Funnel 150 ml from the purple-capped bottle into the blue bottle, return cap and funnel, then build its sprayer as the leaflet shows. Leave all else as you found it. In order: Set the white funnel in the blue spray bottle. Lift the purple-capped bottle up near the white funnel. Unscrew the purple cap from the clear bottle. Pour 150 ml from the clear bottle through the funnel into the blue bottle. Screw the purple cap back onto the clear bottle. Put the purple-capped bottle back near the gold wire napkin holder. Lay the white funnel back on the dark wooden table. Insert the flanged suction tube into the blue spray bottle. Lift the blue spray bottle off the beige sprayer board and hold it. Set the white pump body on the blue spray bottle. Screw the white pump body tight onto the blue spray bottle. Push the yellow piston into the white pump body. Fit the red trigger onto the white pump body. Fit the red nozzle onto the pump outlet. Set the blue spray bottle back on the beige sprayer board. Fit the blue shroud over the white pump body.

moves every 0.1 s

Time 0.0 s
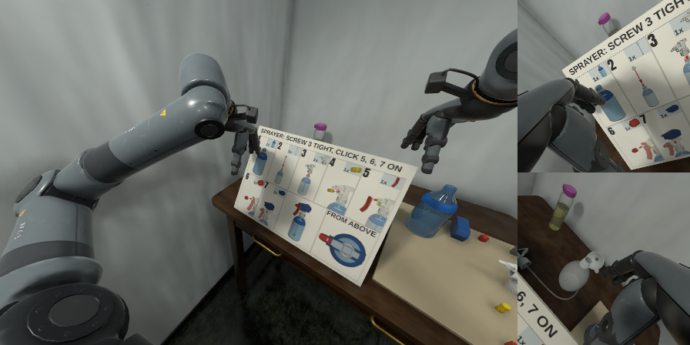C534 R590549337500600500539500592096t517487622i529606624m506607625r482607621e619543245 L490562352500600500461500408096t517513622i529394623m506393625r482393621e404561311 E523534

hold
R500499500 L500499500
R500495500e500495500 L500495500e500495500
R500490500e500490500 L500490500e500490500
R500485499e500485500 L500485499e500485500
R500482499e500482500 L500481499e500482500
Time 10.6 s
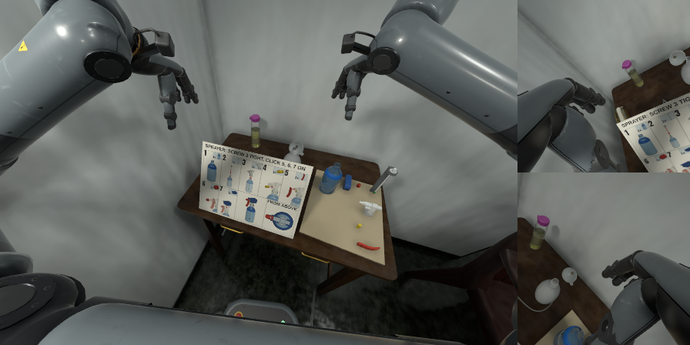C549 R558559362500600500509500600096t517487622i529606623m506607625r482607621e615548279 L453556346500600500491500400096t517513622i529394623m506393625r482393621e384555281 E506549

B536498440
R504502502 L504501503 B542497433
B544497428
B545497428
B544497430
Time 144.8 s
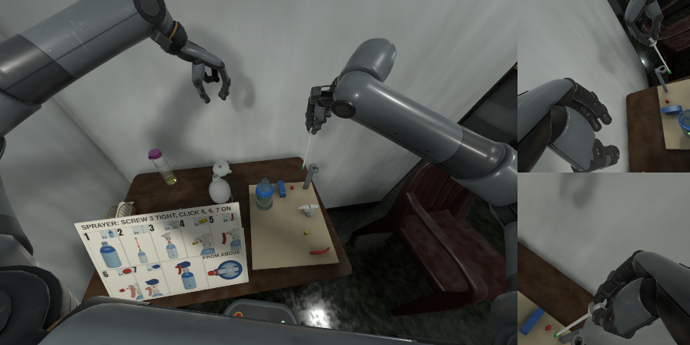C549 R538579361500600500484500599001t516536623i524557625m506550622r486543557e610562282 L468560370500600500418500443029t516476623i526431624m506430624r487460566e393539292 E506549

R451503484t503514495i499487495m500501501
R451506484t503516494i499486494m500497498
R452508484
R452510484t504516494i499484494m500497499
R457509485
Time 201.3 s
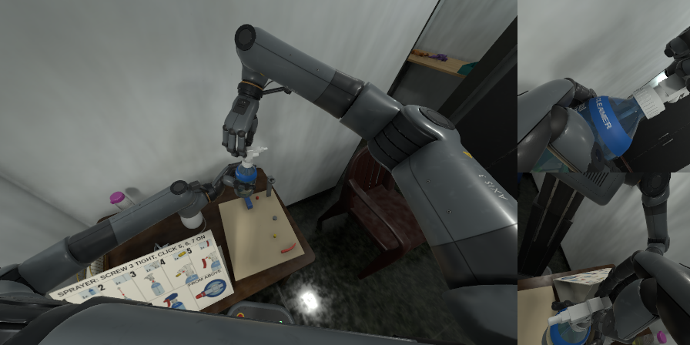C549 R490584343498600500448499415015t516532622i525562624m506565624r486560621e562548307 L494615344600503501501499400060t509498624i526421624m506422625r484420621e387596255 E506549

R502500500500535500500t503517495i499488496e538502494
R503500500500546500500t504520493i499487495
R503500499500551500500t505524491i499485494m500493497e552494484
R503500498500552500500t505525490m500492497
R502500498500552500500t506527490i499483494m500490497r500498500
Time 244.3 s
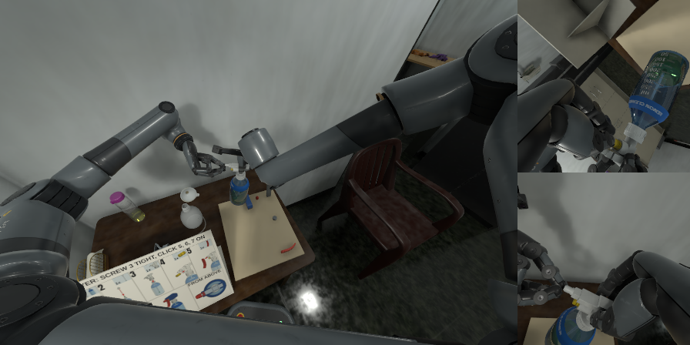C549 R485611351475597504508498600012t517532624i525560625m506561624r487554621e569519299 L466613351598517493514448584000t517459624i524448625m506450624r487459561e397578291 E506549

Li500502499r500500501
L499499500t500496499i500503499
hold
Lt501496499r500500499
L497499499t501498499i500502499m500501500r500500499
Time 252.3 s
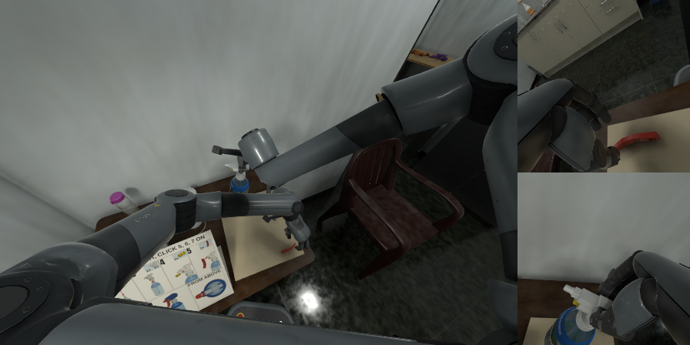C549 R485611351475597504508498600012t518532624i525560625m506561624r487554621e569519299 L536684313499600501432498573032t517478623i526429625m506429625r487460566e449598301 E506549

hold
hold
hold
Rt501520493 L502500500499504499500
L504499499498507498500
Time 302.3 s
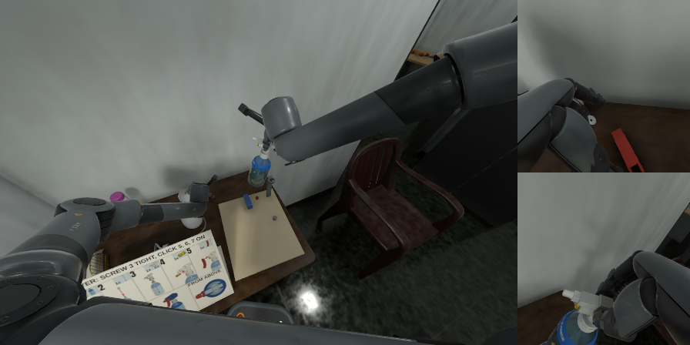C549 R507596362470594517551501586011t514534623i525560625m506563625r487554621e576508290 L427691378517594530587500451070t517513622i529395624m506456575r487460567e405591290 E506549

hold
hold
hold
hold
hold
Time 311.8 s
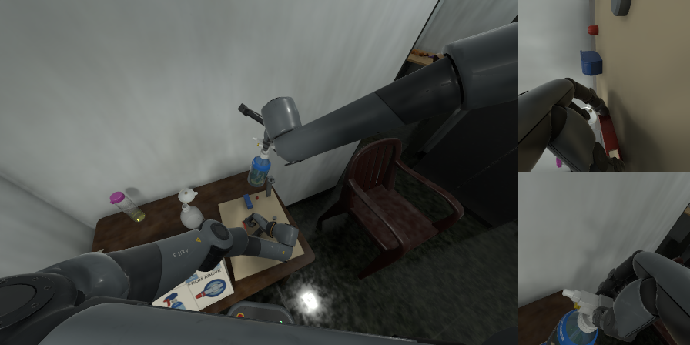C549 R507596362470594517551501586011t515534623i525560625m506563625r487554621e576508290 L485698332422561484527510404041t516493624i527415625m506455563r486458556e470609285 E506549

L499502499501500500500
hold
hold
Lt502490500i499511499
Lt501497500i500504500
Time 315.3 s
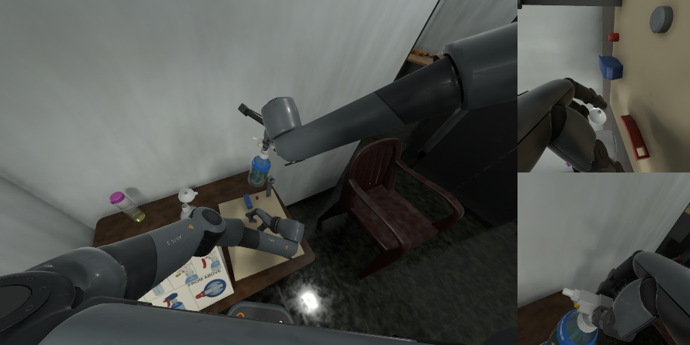C549 R507596362470594517551501586011t516534623i525561625m506563625r487553621e576508290 L489688333422561485527511404061t517506624i528401625m506456575r487460567e465605291 E506549

hold
hold
Lt500501500i500499500m500500503
Lt500502499i500497499m500498517
Lt500504499i501495499m500478540
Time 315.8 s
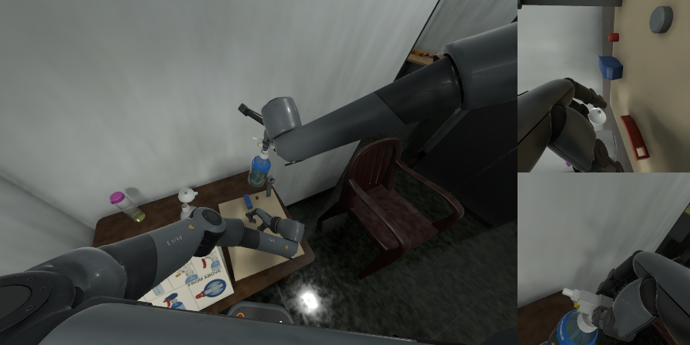C549 R507596362470594517551501586011t516534623i525561625m506563625r487553621e576508290 L489688333422561485527511404063t516507623i528399625m506456585r487460567e466605291 E506549

Lt500505498i501494498m500455544
Lt500505499m500445533
Rt505529487 Lm500456512
Lm500476501
Lm500489499
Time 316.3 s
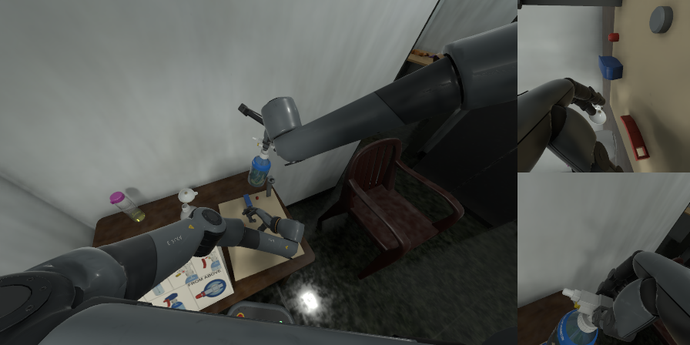C549 R507596362470594517551501586011t515534623i525561625m506563625r487554621e576508290 L489688333422561485527511404096t516513622i529394623m506396625r487460567e466605291 E506549

hold
Lm500498500
hold
hold
hold
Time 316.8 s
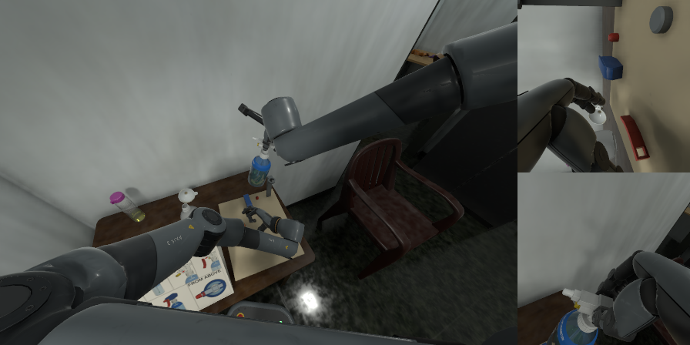C549 R507596362470594517551501586011t515534623i525561625m506563625r487554621e576508290 L489688333422561485527511404096t516513622i529394623m506393625r487460567e466605291 E506549

L500498499498503499500t500495502i500503501m500501500
L499496499495506497500t500487502i499511502m500507500
L498494500492509495500t500483502i498516502m500512500e475489519
L498493500490512493500t500488501i499513501m500512500e471485521
L498493500489513493500i499510499m500512500
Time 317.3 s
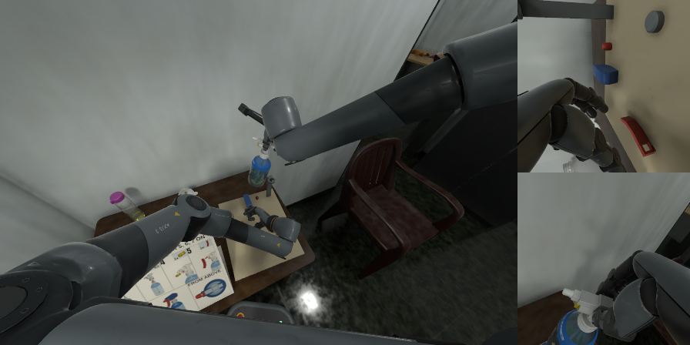C549 R507596362470594517551501586011t515534623i525561625m506563625r487554621e576508290 L488685332425565489512497401074t516498624i528410625m506405625r487460567e456601298 E506549

L498493499489513493500t501497500i499509499m500512500
L498494499489512492500t500501499i499509500m500512500
L498494500489512492500t500500498i499512500m500512500
L498495501489512492500t500494499i499512500m500512500
L497495501489512491500t500492500i500505500m500511500
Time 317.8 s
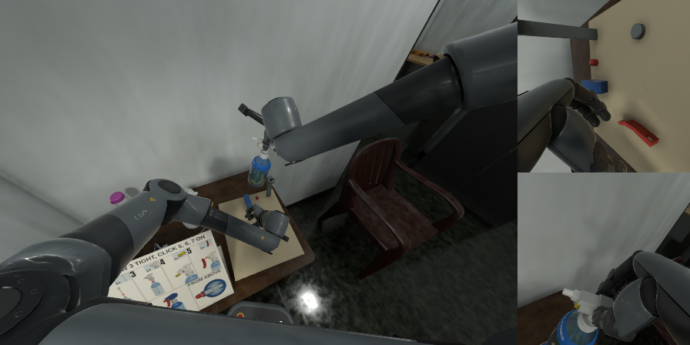C549 R507596362470594517551501586011t515534623i525561625m506563625r487554621e576508290 L488683333433574492486476404052t517493624i526426625m506423625r487460567e441593304 E506549

L497495501489512491500t500490500i500505500m500505500
L497496501489512491500t500489500m500504500
L497497501489512491500t500490500e477484504
L497497501489511490500t500499499i500502499m500503499
L497497502490511490500t501490498i500506499m500506498r500500498
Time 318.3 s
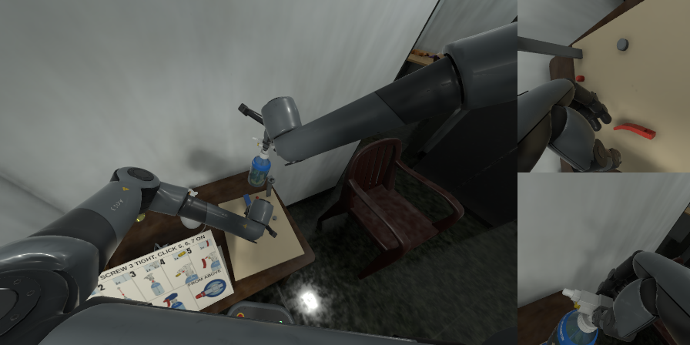C549 R507596362470594517551501586011t515534623i525561625m506563625r487554621e576508290 L486681333445583489460463416035t517482624i526430624m506429624r487460567e427585306 E506549

L497498502490511489500t500496500i500499500m500501500r500499500
Rt504529487 L496498502490511488500t500491499i500502500m500502500r500500499
L496498503491511488500t499501501i500497501m500497501r500500501
L496499503492511488500i500498500
L496501503493511487500
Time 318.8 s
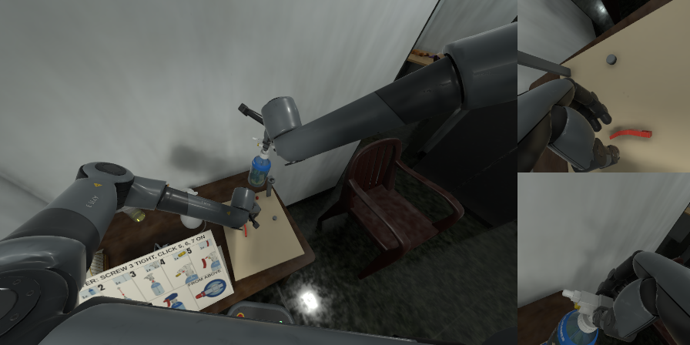C549 R507596362470594517551501586011t515534623i525560625m506563625r487554621e576508290 L485681334461591485436462434031t517477624i526430625m506430624r487460567e416579304 E506549

L496502503495510485500t500501500e482491494
L495502504497509484500
L494503504499509484500
L494504503502509485500
L495504502506508485500
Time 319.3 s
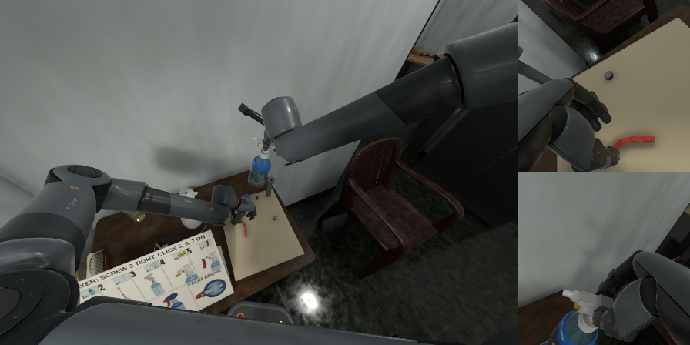C549 R507596362470594517551501586011t515534623i525560625m506563625r487554621e576508290 L484683336486598489417482448032t517477624i526429624m506429624r487460567e406576300 E506549

L495504502508508486500
L495503501508506489500
L497502500506504493500
L498502500504502496500
hold
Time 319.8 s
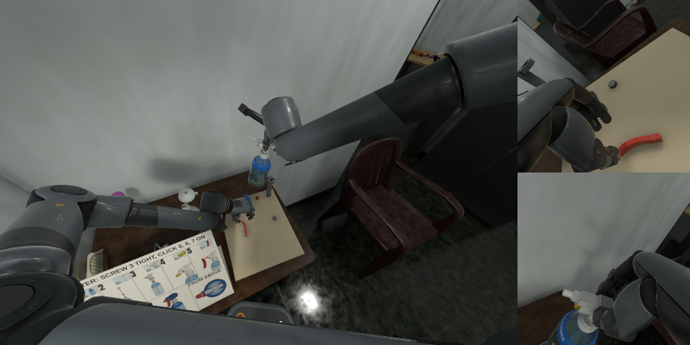C549 R507596362470594517551501586011t515534623i525560625m506563625r487554621e576508290 L483684337500600500411500454032t517477624i526429624m506429624r487460567e400582291 E506549

L500500500500500500500
hold
hold
hold
hold
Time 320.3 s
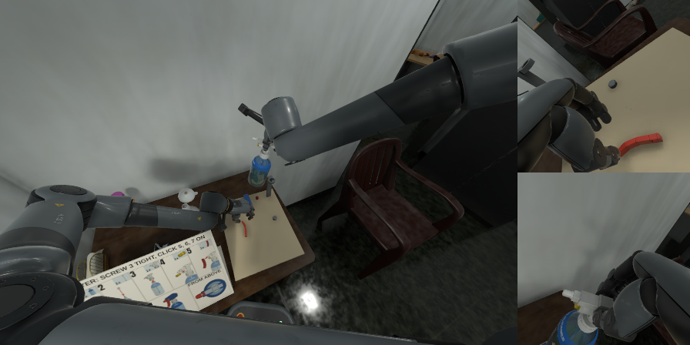C549 R507596362470594517551501586011t515534623i525560625m506563625r487554621e576508290 L483684337500600500411500454032t517477624i526429624m506429624r487460567e399582291 E506549

L501499499
hold
hold
hold
L500506499
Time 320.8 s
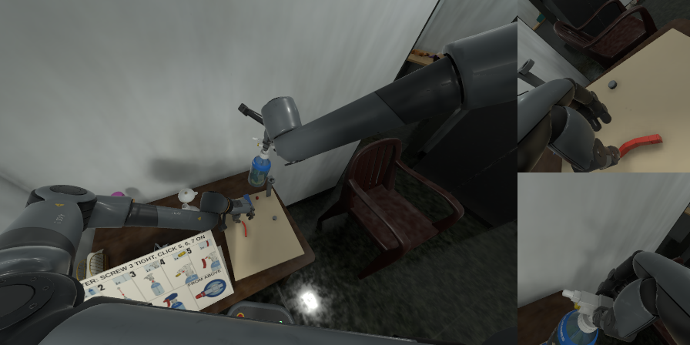C549 R507596362470594517551501586011t515534623i525560625m506563625r487554621e576508290 L483684337500600500411500454032t517477624i526429624m506429624r487460567e399582291 E506549

L500513499
L500519498500499500500
L500521498
L499520498500499500500
L499517500
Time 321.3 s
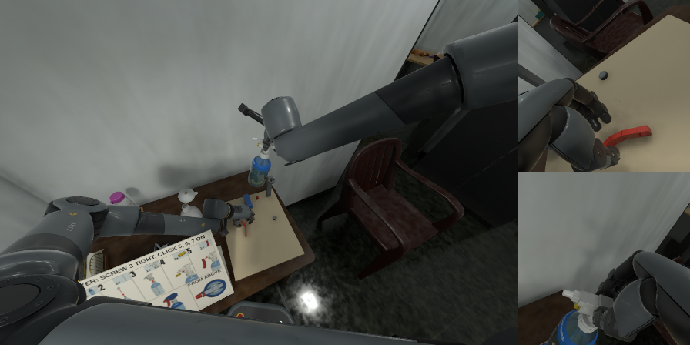C549 R507596362470594517551501586011t515534623i525560625m506563625r487554621e576508290 L483694336500600500412500453032t517477624i526429624m506429624r487460567e402589289 E506549

L500512500
L500508499
L501504500
L500501500
hold
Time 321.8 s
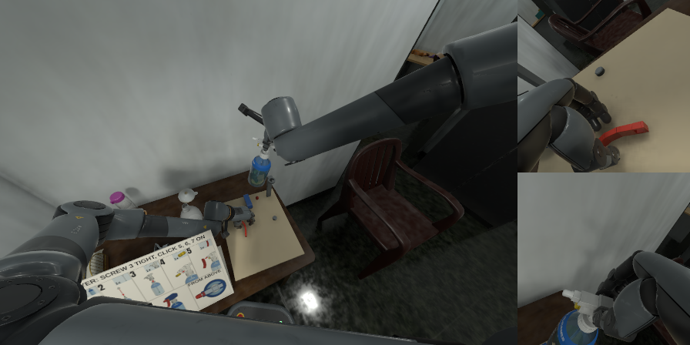C549 R507596362470594517551501586011t515534623i525560625m506563625r487554621e576508290 L483697336500600500412500453032t517477624i526429624m506429624r487460567e404592288 E506549

hold
Lt500497500i500502500m500503500
Rt506529487 Lt500495500i500504500m500505500
Lt500495500
Lt500495500i500504500m500505500
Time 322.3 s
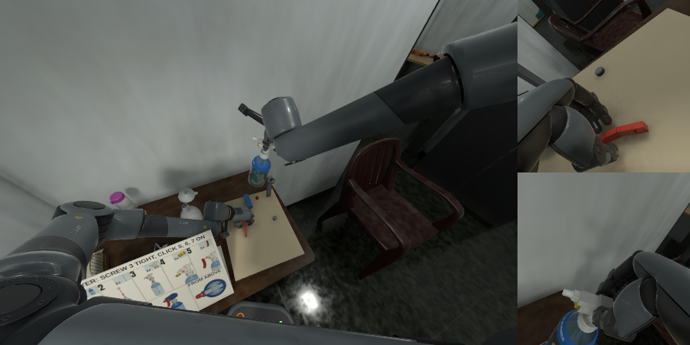C549 R507596362470594517551501586011t515534623i525561625m506563625r487554621e576508290 L483697336500600500412500453023t517473624i525432624m506434624r487460567e404592288 E506549

Lt500496500i500504500m500505500
Lt500496500i500504500m500505500
Lt500496500i500504500m500505500
Lt500496500i500504500m500505500
L500500500t500496500i500504500m500505500
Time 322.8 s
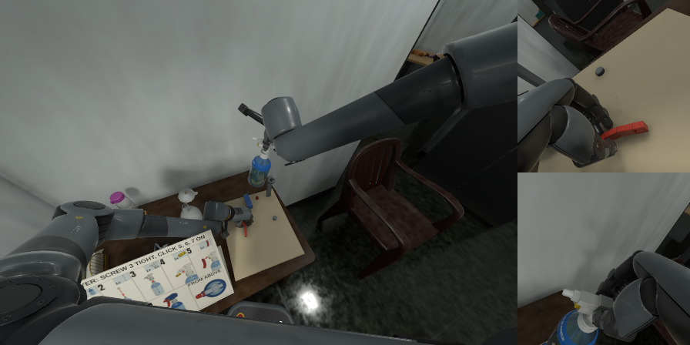C549 R507596362470594517551501586011t515534623i525561625m506563625r487554621e576508290 L483697336500600500412500453011t517467624i525438624m506441625r487460567e404592288 E506549

Lt500496500i500504500m500505500
Lt500495500i500504500m500505500
Lt500495500i500505500m500505500
Lt500495500i500505500m500504500
Lt500498499i500501500m500501499
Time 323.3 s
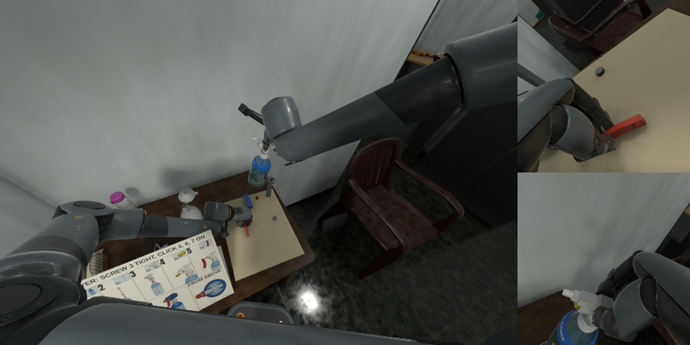C549 R507596362470594517551501586011t515534623i525561625m506563625r487554621e576508290 L483697337500600500412500453002t517464624i524443625m506446626r487460567e404592288 E506549

Lt501487495i500505497m500506496r500500499
Lt503476489i499510495m500511493r500500497
Lt504469485i499514493m500515491
Lt504471486r500500497
Li499515494r500500497
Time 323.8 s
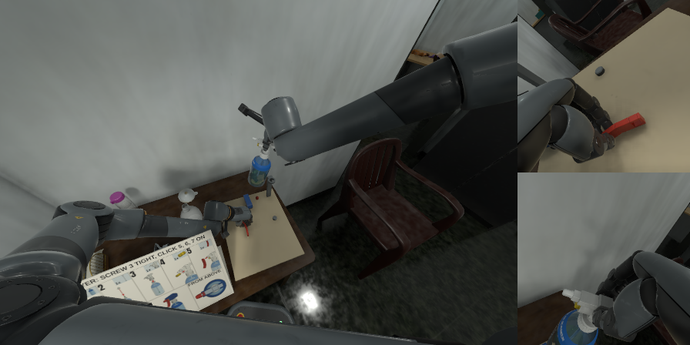C549 R507596362470594517551501586011t515534623i525561625m506563625r487554621e576508290 L483697336500600500412500453000t517461623i524443624m506446624r487460563e404592288 E506549

Lr500500497
Lr500500497
hold
L500496500r500499497
L500491499
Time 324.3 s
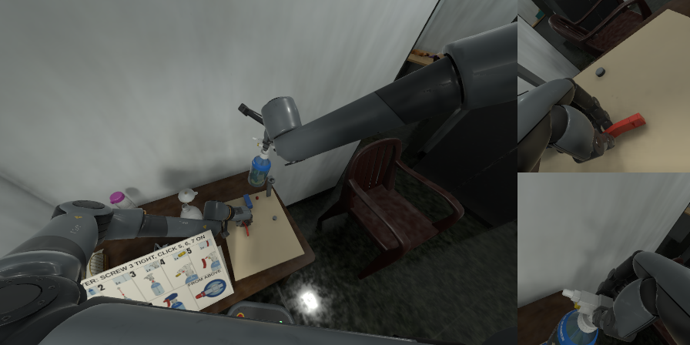C549 R507596362470594517551501586011t515534623i525561625m506563625r487554621e576508290 L483696336500600500412500453000t517461623i524443624m506446624r487459559e404592288 E506549

L500486500
L500480499501500501500r500499498
L500467495503498505500
L500454491505496508500
L499447488507495511500e482476497
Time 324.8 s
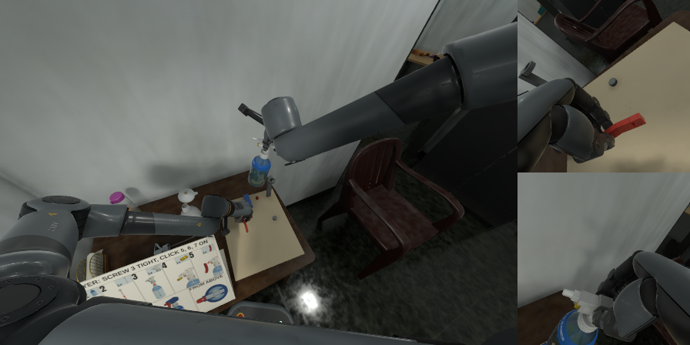C549 R507596362470594517551501586011t515534623i525561625m506563625r487554621e576508290 L482679334492599506414496449000t517461623i524443624m506446624r487458557e397585287 E506549

L497446488506494512500
L496446490500491511500
L494448492494488509500
L491451493490487506500
L489454494489486504500
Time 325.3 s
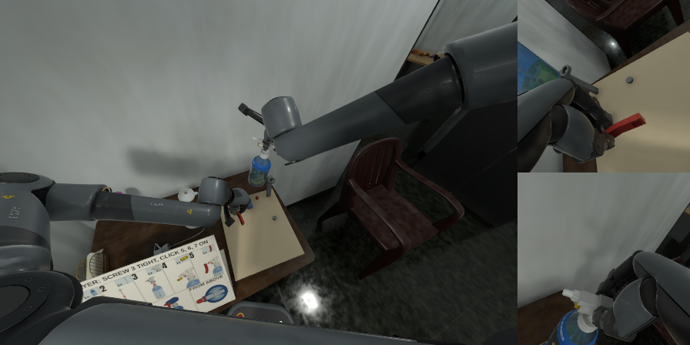C549 R507596362470594517551501586011t515534623i525561625m506563625r487554621e576508290 L478651329476597496427479435000t517461623i524443624m506446624r487458557e391569288 E506549

L488458495488485502500
L487462497487485499500
L487467498487486497500e491470493
L487472499486488495500
L487476501486489493500
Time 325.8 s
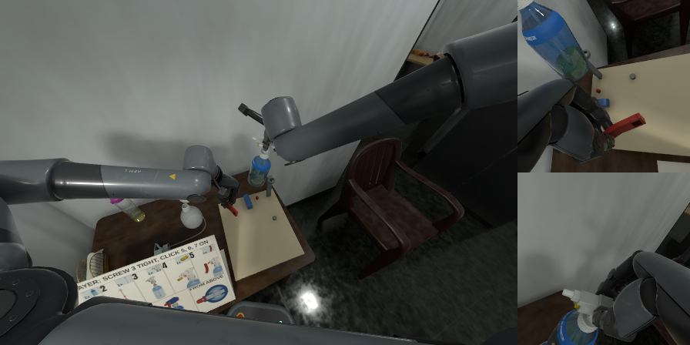C549 R507596362470594517551501586011t515534623i525561625m506563625r487554621e576508290 L471633327485594469443466425000t517461623i524443624m506446624r487458557e387554286 E506549

L488479502486490492500
L488482502486491491500
R500497499500499500500 L489484503485492490500
R502489497500496501500 L490486503485493490500
R502481494500493502500 L491488503485494490500
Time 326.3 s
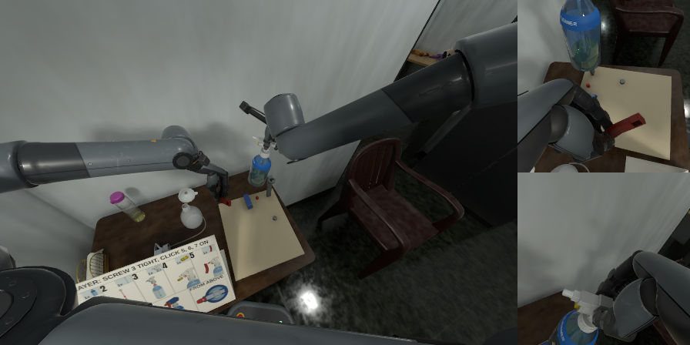C549 R507593361469594516548501588011t515534623i525561625m506563625r487554621e578507289 L466624327507583444448455427000t517461623i524443624m506446624r487458557e384547280 E506549

R499475490500489503500 L493490503485494489500
R494475486500485504500e518491483 L494491503486495489500
R486484484500483505500e514495488 L494492503485496489500
R479495483500483505500 L494494503485496489500
R475507483500484505500 L494496504485497489500
